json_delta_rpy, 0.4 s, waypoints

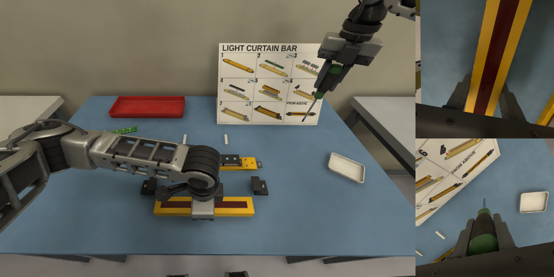R 526 -361 227, 0 0 -100, -48 -88 0, 29. L 268 1 18, 0 0 -100, 100 -5 0, 43. Base. Head -2 49. Camera 118 -3 471, 66 -3 -75, -4 -100 0

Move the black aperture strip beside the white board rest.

{"right": {"position": {"x": -0.1, "y": 0.1, "z": 0.4}, "grip": 0.17}, "left": {"position": {"x": 0.1, "y": 0.0, "z": 2.9}, "grip": 0.56}, "base": {"forward": -0.1, "left": 0.0, "turn_left": 0.0}}
